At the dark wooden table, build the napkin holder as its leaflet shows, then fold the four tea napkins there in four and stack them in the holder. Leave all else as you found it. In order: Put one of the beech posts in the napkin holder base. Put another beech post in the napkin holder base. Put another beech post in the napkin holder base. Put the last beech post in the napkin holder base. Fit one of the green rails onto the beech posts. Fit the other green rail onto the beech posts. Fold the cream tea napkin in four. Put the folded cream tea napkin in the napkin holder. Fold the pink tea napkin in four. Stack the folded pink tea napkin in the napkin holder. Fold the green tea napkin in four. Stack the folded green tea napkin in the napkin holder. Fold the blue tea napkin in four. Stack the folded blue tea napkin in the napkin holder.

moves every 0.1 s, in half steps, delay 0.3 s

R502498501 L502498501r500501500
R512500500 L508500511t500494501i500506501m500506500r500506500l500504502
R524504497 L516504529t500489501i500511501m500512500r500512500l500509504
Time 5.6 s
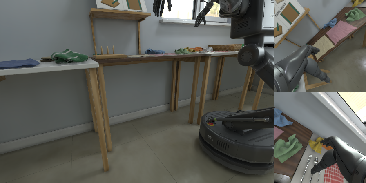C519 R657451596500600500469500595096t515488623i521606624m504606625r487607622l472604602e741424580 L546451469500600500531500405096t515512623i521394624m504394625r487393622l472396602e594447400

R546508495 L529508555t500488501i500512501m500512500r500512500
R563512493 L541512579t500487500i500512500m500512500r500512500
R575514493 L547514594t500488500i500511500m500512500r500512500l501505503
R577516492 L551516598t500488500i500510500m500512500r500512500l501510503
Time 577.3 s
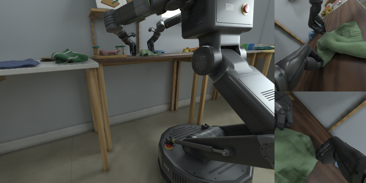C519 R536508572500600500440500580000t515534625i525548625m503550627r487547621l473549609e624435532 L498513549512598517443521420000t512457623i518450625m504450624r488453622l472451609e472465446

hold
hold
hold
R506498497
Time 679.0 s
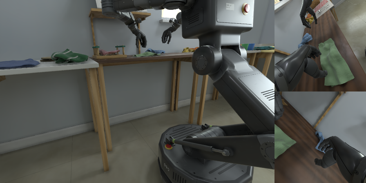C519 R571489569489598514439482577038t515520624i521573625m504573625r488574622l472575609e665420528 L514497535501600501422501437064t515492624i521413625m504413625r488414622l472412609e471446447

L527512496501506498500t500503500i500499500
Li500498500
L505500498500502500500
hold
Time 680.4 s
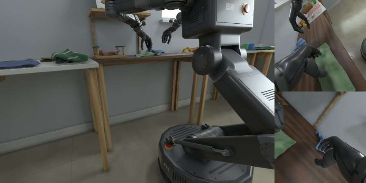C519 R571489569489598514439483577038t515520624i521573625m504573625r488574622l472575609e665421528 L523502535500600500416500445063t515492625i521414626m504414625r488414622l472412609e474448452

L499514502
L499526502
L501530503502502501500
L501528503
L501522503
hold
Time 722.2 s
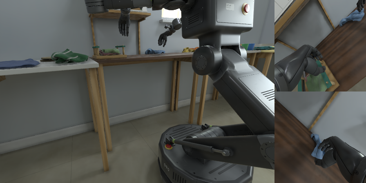C519 R563495585484596523444472578038t515520624i521573625m504573625r488574622l472575609e657428532 L485475514497599513522514403031t515476625i521430626m504430625r487430622l472427609e461450414

R484536542505502503500
R487544536
R492542527e472534505
R496534520e476524503
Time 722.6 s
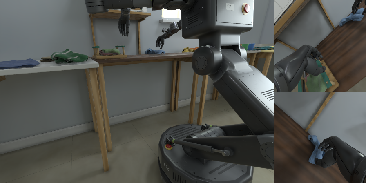C519 R559500595481594528446467578038t515520624i521573625m504573625r488574622l472575609e651435534 L485475514497599513522514403031t515476625i521430626m504430625r487430622l472427609e461450414

R498522512e483516502
Re490510501
hold
hold
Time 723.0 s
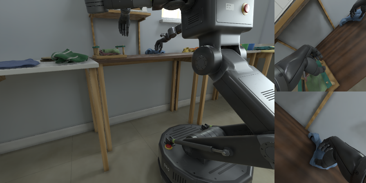C519 R557508600481594528447466577038t515520624i521573625m504573625r488574622l472575609e646441535 L485475514497599513522514403031t515476625i521430626m504430625r487430622l472427609e461450414

hold
hold
R503502499
R503506499
R503508499
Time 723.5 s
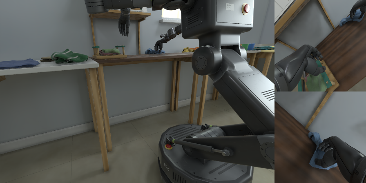C519 R557509600481594529447466577038t515520624i521573625m504573625r488574622l472575609e645442535 L485475514497599513522514403031t515476625i521430626m504430625r487430622l472427609e461450414

R500506500
R501506498
R501506498
R503506499
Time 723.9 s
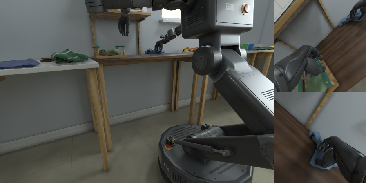C519 R557510601481594528447466577038t515520624i521573625m504573625r488574622l472575609e645443535 L485475514497599513522513403031t515476625i521430626m504430625r487430622l472427609e461450414

R503504499
R503506499
R503498499
hold
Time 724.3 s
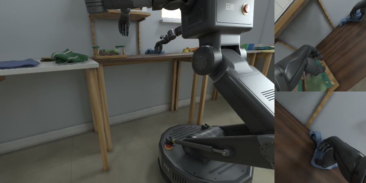C519 R557511601481594529447466577037t515521624i521573625m504573625r488574622l472575609e645444535 L485475514497599513522514403031t515476625i521430626m504430625r487430622l472427609e461450414

hold
hold
hold
hold
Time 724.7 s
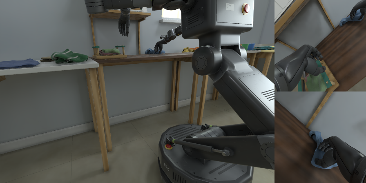C519 R557511601481594528447466577037t515521624i521573625m504573625r488574622l472575609e645444535 L485475514497599513522513403031t515476625i521430626m504430625r487430622l472427609e461450414

R502498496
R500500488t500499500
R496502477
R494502465499496502500t501498500
R493504455
R490506451500496500500t501497501
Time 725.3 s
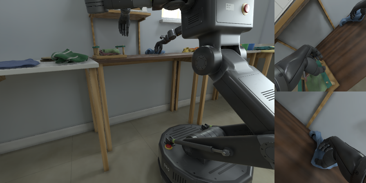C519 R557511600481594529447466577037t515521624i521573625m504573625r488574622l472575609e645444535 L485475514497599513522514403031t515476625i521430626m504430625r487430622l472427609e461450414

R487508449500496500500t501496501
R484510450500496500500
R482510449499496502500t501493501
R478510449499496502500
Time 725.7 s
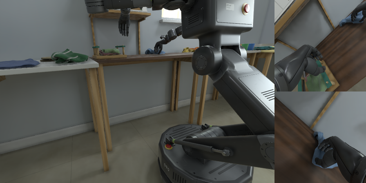C519 R555511592480594528445465576034t515524624i521573625m504573625r488574622l472575609e647445535 L485475514497599513522514403031t515476625i521430626m504430625r487430622l472427609e461450414

R475510450500496500500t502490502
R471510452498496499500t503489502
R469510453498494499500t503488502
R467510457t504487502
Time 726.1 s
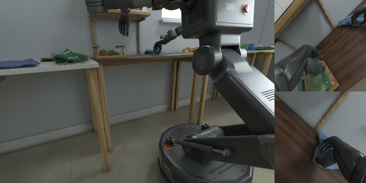C519 R551512583479594528444465575032t514526623i521573625m504573625r488574622l472575609e648445535 L485475514497599513522514403031t515476625i521430626m504430625r487430622l472427609e461450414

R465510456500494500500t504487502
R465510456t505487501
R465510456500496500500t505487501
R465510456499496502500t506487501
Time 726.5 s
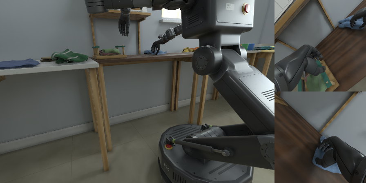C519 R545511575478594527442465573034t513524624i521573625m504573625r488574622l472575609e644446536 L485475514497599513522514403031t515476625i521430626m504430625r487430622l472427609e461450414

R465510456499496502500
R465508456499496502500t506488501
R465508456500496500500t506489501
R465508456500496500500
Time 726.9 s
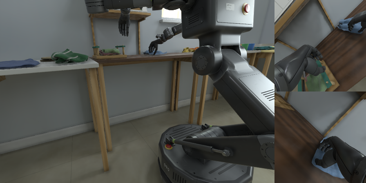C519 R539511568478594527440465572037t513521624i521573625m504573625r488574622l472575609e639446535 L485475514497599513522514403031t515476625i521430626m504430625r487430622l472427609e461450414

R465508456500496500500t505491501
R465508456
R467508457499496502500t504493500
R465506456t504494500
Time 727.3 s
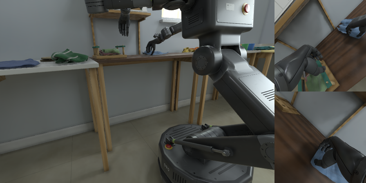C519 R532511561477594526438465570040t516518625i521573625m504573625r488574622l472575609e634447535 L485475514497599513522514403031t515476625i521430626m504430625r487430622l472427609e461450414

R465506456500496500500t503495500
R464506458500496500500
R466504459t502497501
R466504459499496502500
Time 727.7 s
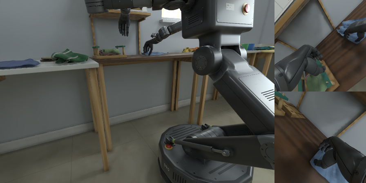C519 R525511553476594525436466569041t517517625i521573625m504573625r488574622l472575609e628448534 L485475514497599513522514403031t515476625i521430626m504430625r487430622l472427609e461450414

R466504459t501498501
R465504460502496501500
R465504460502496501500t500498500
R466502459
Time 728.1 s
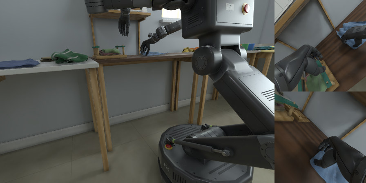C519 R518511546476594524435466568040t517518625i521573625m504573625r488574622l472575609e621448532 L485475514497599513522514403031t515476625i521430626m504430625r487430622l472427609e461450414

R467502459500496500500t500498500
R473502467
R479502475
Rt501498500
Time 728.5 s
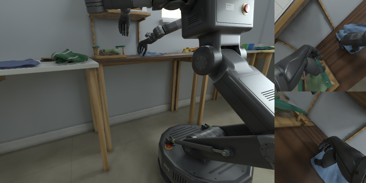C519 R512511538475594524433466566039t516519625i521573625m504573625r488574622l472575609e615449530 L485475514497599513522514403031t515476625i521430626m504430625r487430622l472427609e461450414

R497502494
Rt501498500
Rt501499500
R503498499
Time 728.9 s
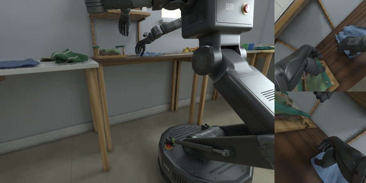C519 R508511534475594524432466565039t515519624i521573625m504573625r488574622l472575609e610450528 L485475514497599513522514403031t515476625i521430626m504430625r487430622l472427609e461450414

R503492499
R501482498
R501480498t500501500
R503484499t499501500
hold
Rt499501500
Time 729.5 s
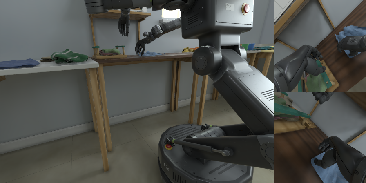C519 R508509534475594524432466565039t516519624i521573625m504573625r488574622l472575609e610449528 L485475514497599513522513403031t515476625i521430626m504430625r487430622l472427609e461450414

hold
R503496499 L503498504t500496500i500504500m500503500r500503500l500503500
R509484505 L501500514500504500500t500494500i500506500m500505500r500505500l500505500
R517468514500498500500 L502504533503510499500t500494500i500506500r500505500l500505500
R531454531 L510512553504518500500t500495500i500506500m500505500r500505500l500505500
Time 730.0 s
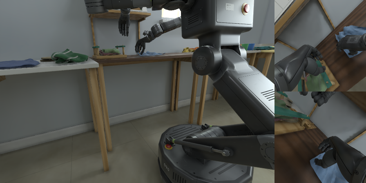C519 R508508534475594524432466565038t515520624i521573625m504573625r488574622l472575609e611448528 L485475514497599513522514403031t515476625i521430626m504430625r487430622l472428609e461450414

R540452544 L519518570506522501500t500495500i500506500m500505500r500505500l500506500
R547460560500498500500 L526522578506522501500t500495500i500506500m500505500r500505500l500506500
R549474568498496499500 L527524581506520501500t500495500i500507500m500505500r500505500l501506500
R551484573 L529524577506518501500t500495500i500507500m500505500r500505500l501506500
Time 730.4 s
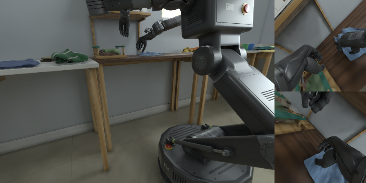C519 R512503538475594524432466565038t515520624i521573625m504573625r488574622l472575609e614445529 L486477521498599515514515402017t515469625i521438626m504436625r487436622l472434609e462451418

R550486575498498499500 L530524575506516501500t500495500i500507499m500505500r500505500l500506500
R548488574498498499500 L533524573504514500500t500495500m500505500r500505500l500506500
R547490576 L538524573504512500500t500495500m500505500r500505500e526512564
R545494577500498500500 L540526572504510500500t500497499m500501500r500504500e529510564
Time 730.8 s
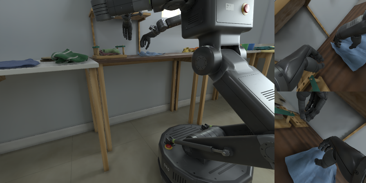C519 R520498551475594522430467564038t515520624i521573625m504573625r488574622l472575609e625440533 L491482537500598518501518402004t515463625i521446626m504443625r487443622l473442609e464455430

R543496580500498500500 L540526572504510500500t501491497i499505499m500501499
R538500580 L538524573504510500500t501492497
R535504583498498499500 L538526573504512500500t500495499i499504499
R531510581499498497500 L539528571504510500500
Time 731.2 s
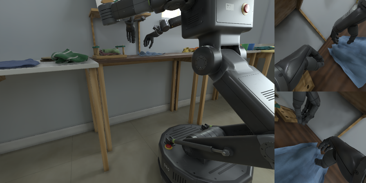C519 R529497566475595521429467563038t515520624i521573625m504573625r488574622l472575609e634439534 L497487551501598521494521402000t515459625i521448626m504447625r487448622l473447609e469457442

R528514582499498497500 L540532569504510500500
R521530571 L539534567504508500500
R513546560 L539536562503506499500
R504552539 L531530551502504501500
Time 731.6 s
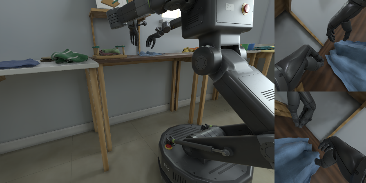C519 R535498582476595520428469562038t515520624i521573625m504573625r488574622l472575609e637438535 L504493565503597523487523404000t514458625i521449626m504448625r487449622l473447609e477460454

R498542524 L524522536t501496498i500503499
R498522508 L513510518502502501500
hold
Li500502499
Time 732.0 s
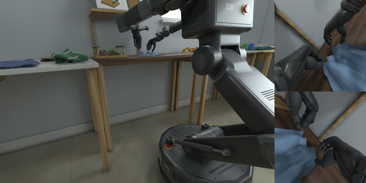C519 R537507592477595520428469562038t515521624i521573625m504573625r488574622l472575609e633442535 L511499577504597523482524404000t514458625i521449626m504448625r487449622l473447609e486463465

hold
hold
hold
hold
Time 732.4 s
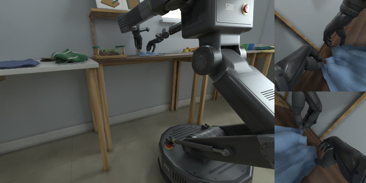C519 R536509593477595520428469562038t515521624i521573625m504573625r488574622l472575609e632445534 L512500578504597524482524405000t514459624i521450625m504448625r487449622l473447609e489464467

R500498496 Lt501495498
hold
Li501500499
Li501499500
Lt501495499
hold
L501500498
R502500496 L503504499
L504510502
R500502496 L504516502t501496498
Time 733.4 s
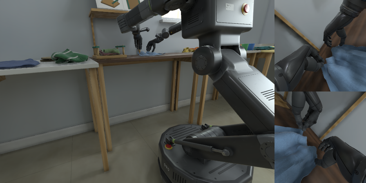C519 R536509593477595520428469562038t515521624i521573625m504573625r488574622l472575609e632445534 L512500578504597524482524405000t514460624i522451625m504448625r487449622l473447609e489464467

R502502496 L501520503
R502504496 L499522502
R502504496 L497522501
R502504496 L495522497
